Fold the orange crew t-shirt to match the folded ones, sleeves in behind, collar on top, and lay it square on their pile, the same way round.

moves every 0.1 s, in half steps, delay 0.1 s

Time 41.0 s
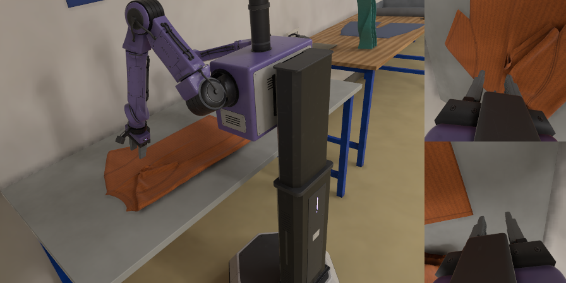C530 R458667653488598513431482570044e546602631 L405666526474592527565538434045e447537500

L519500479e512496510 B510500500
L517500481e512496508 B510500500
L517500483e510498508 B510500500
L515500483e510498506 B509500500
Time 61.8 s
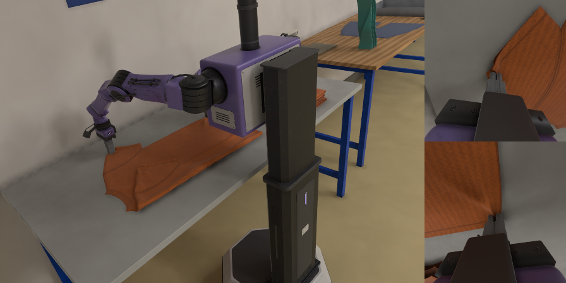C530 R473690638500600500433500574005e552609642 L359689574500600501569501427001e411593521

L510490490500500498540
L508494488498500498522
L507500486
hold
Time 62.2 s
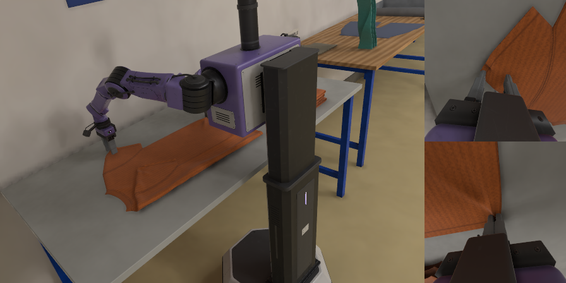C530 R473690638500600500433500574005e552609642 L360687572500600500569500427042e410591520

L504502496500500500500
hold
hold
L500500500
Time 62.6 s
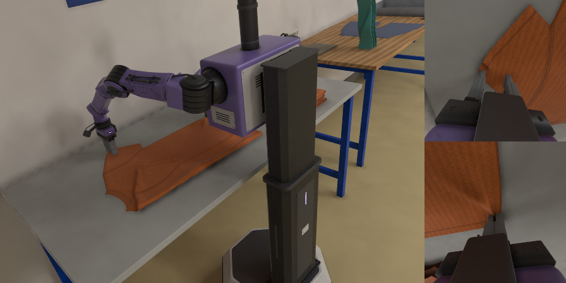C530 R473690638500600500433500574005e552609642 L361687571500600500569500427042e410589519

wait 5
L498502502
hold
hold
hold
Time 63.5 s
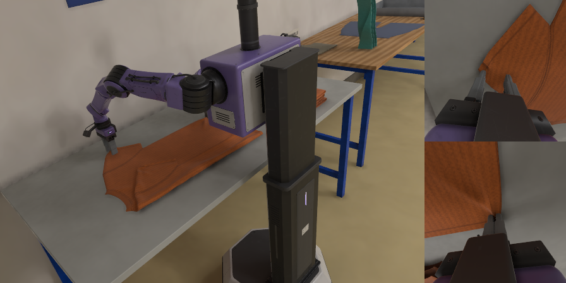C530 R473690638500600500433500574005e552609642 L361687571500600500569500427042e410589519

L500508500
L502512498
L502516498
L502514498
L502512500
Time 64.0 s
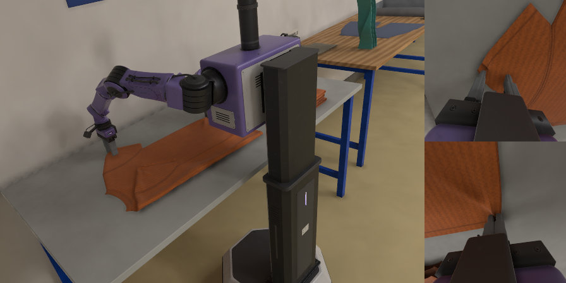C530 R473690638500600500433500574005e552609642 L361689571500600500569500427042e410590519

hold
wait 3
L498502500
L498504500
R500506502 L498506500
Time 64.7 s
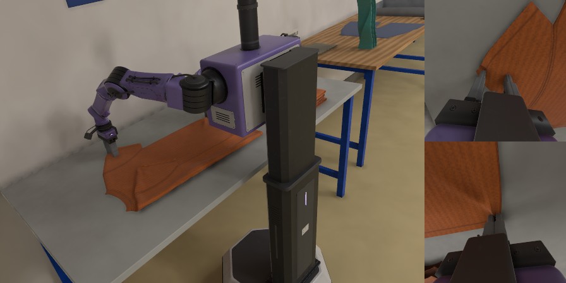C530 R473690638500600500433500574005e552609642 L361690571500600500569500427042e410591519

L500506502
L500506502
L500506500500500500490
R500508500 L498506500500500500490
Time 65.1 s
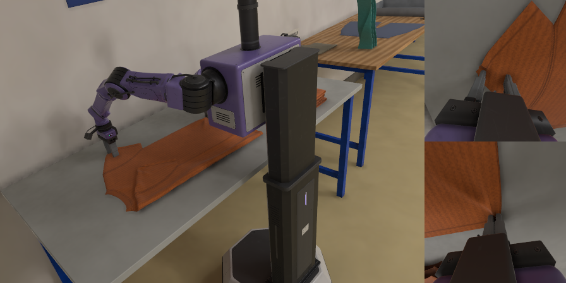C530 R473690638500600500433500574005e552609642 L361690571500600500569500427042e410591519

L498508500500500500490
L498508500500500500503
L498506500500500500494
hold
R500506500 L498508500500500500494
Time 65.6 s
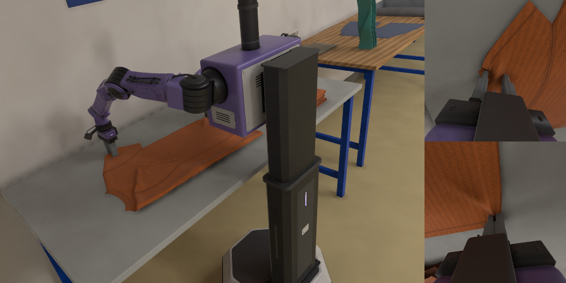C530 R473690638500600500433500574005e552609642 L361690571500600501569500427026e410591519

hold
L500508500500500500492
R500508502
L498508500498500500493
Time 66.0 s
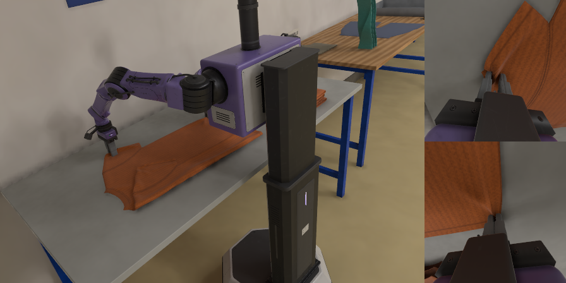C530 R473690638500600500433500574005e552609642 L361690571500600501569501427019e410591519

hold
L498506502500500500494
L498508502500500500494
hold
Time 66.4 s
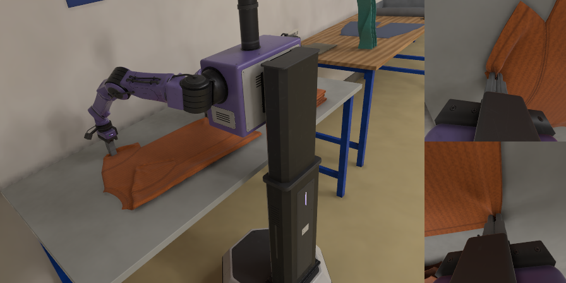C530 R473690638500600500433500574005e552609642 L361690571500600500569500427004e410591519

R500506500
hold
R500508500
hold
L500506500
hold
L500508500
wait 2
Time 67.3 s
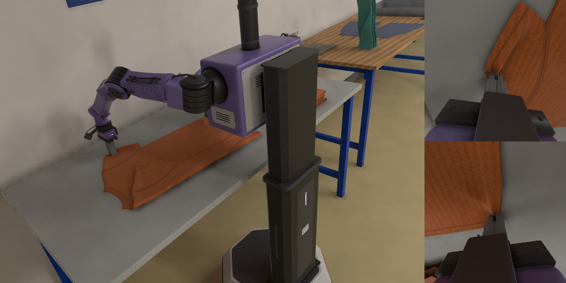C530 R473690638500600500433500574005e552609642 L361690571500600501569501427004e410591519

R500506502
hold
R500508502
hold
hold
hold
hold
hold
hold
R500506500
hold
R500508500
hold
hold
hold
hold
hold
hold
R500506502
hold
R500508502
hold
hold
hold
hold
hold
R500506500
hold
R500508500
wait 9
R500506500
hold
R500508502
hold
hold
hold
R500504502 L498506502
R498502504 L498502502
R496498506 L498498502
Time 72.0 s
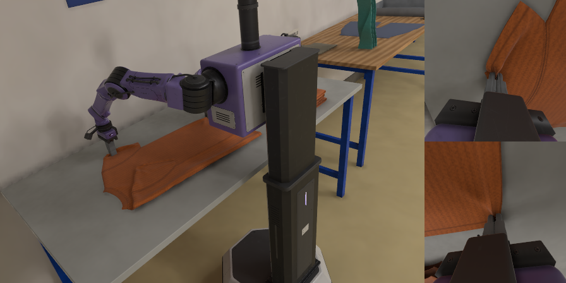C530 R473690638500600500433500574005e552609642 L361690571500600500569500427004e410591519

R494494506 L496494504
R490492510 L496490504
R486492512 L496488504
R483492519 L494486506
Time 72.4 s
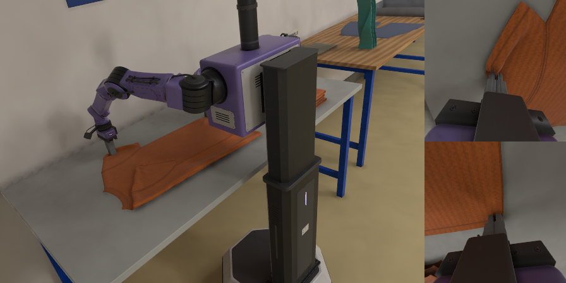C530 R472690639500600500433500574005e552608642 L361690571500600500569500427004e410590519

R479494521 L494486506
R477494523 L492488506
R477496523 L494490506
R481496521 L494492506
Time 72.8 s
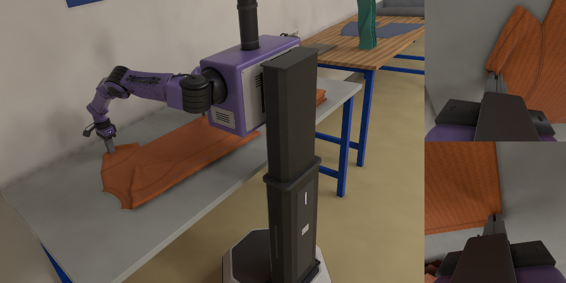C530 R468688643500600500433500574005e547608641 L360687572500600500569500427004e410590520

R485496519 L496494504
L498496502
R494498506
R498500502
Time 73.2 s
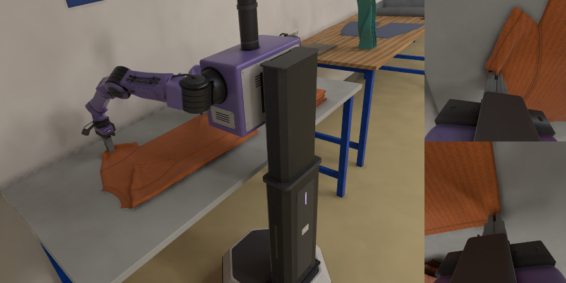C530 R466688646500600500433500574005e546608640 L359686573500600500569500427004e410591520

hold
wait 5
L502498498
hold
hold
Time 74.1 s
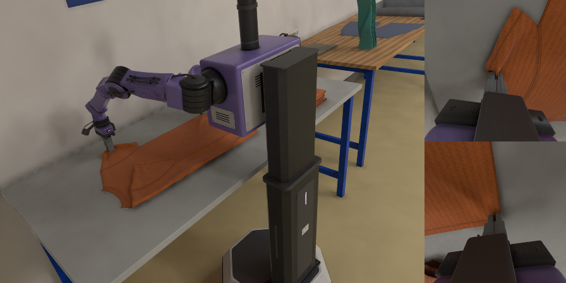C530 R465688646500600500433500574005e545608640 L359686573500600500569500427004e410590520

L500500500
hold
hold
R500494500e504504500 L502492500
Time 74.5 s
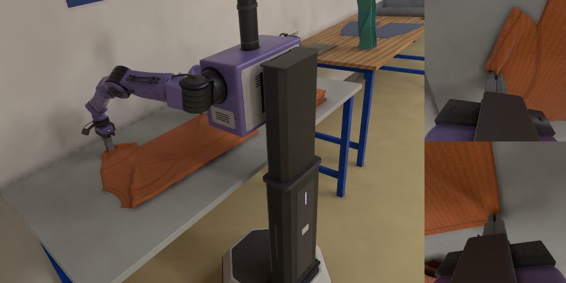C530 R465688646500600500433500574005e545608640 L359686573500600500569500427004e410590520

R502488498502500502500 L504480498502500502500
R504482498504500504500 L506464494
R506476496506500504500 L508454492504500504500
R506468492506500506500 L512442488504500504500
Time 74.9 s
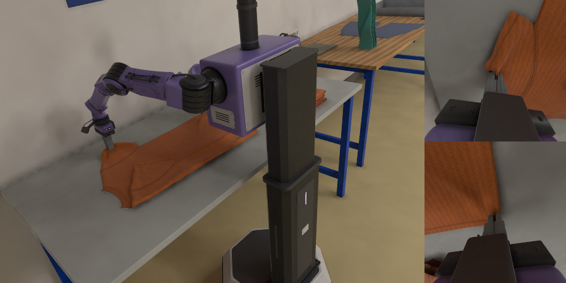C530 R466685646498600502433498574005e547607641 L360681572499600501569502427004e410585518

R510464490506500506500 L515436481504500504500
R512464488506500506500 L519432477504500504500
R513464486506500506500 L525434473506500504500
R515466483506500506500 L529438469506498506500
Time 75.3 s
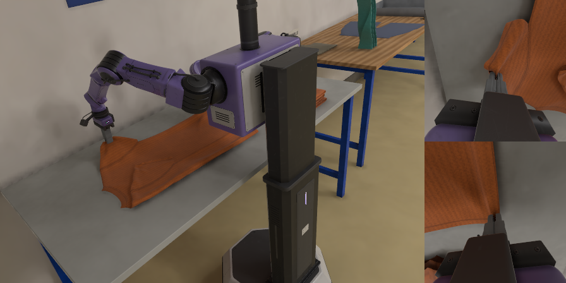C530 R467680644495600505433493574005e550605642 L362672569496600504568505427004e410575513

R517468481506500506500e534486507 L533442465506498506500
R519470479506500506500e532492505 L535446463504500506500
R521474477508500506500 L539450459504500504500
R521474477508500506500 L540454457504500504500
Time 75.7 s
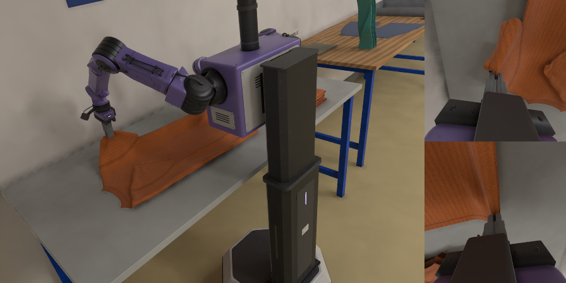C530 R470674640491599510433487573005e557602643 L369661563492599508568511428004e414560502

R523480473506500508500 L542460452504500504500
R525482473506500508500 L544466452504500504500
R525484473506498506500 L546472450504500504500
R527488473506498506500 L548478448506500504500
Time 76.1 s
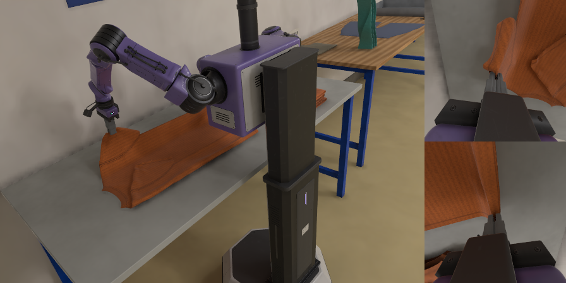C530 R474671637487598513434482573005e561600644 L375656556490599511568515428004e417552495

R527490473506500506500 L548484448504500504500
R525494473506500506500 L544490450504500504500e530468451
R521496475506500506500 L540494457504500504500
R517500479504500504500 L533498465
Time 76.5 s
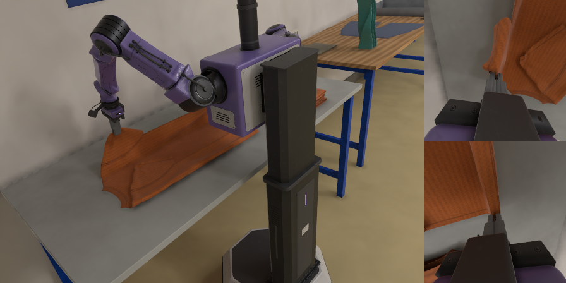C530 R479670632483597517434476571005e567599644 L383653547487598514568519429004e424544485

R513500486504500502500 L525500473502500502500
hold
L508502492
L502500498
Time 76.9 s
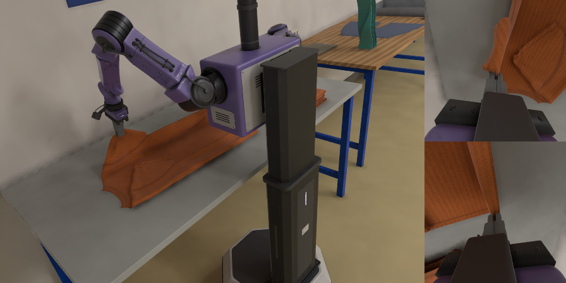C530 R480670630482597519434474571005e568599644 L387653543486598515567521429004e426542482

hold
hold
hold
hold
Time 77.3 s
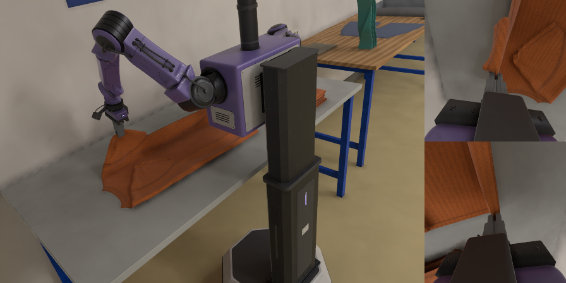C530 R480670630483597519434474571005e568599644 L387653543486598515568521429004e426542482

hold
R498500500 L498500502 B499500500
R496500504 L496500504 B498500500
R494500506 L494500506 B496500500
R490500510 L490500510 B494500500
R488500512e494506500 L488500512 B492500500
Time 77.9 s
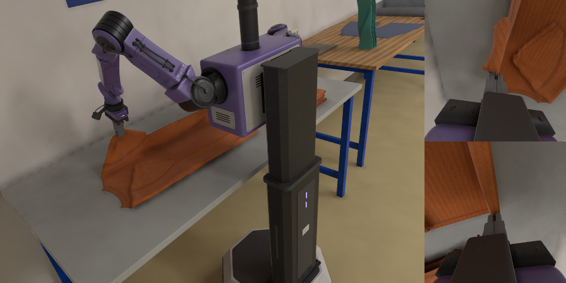C530 R480670630483597519434474571005e568599643 L387653543486598515568520429004e427542482

R485500517e492508500 L485498517 B490500500
R483500519 L483498519 B488500500
R481500523 L479498521 B487500500
R479498523 L479500523 B486500500
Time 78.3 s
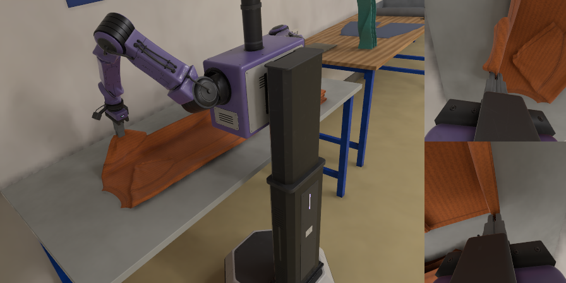C530 R481670629483597519434475571005e570600639 L387653543486598515568520429004e428544480

R475498525 L475500527 B486500500
R473498527 L475500527 B485500500
R473500529 L473500529 B484500500
R473500529 L471500529 B483500500
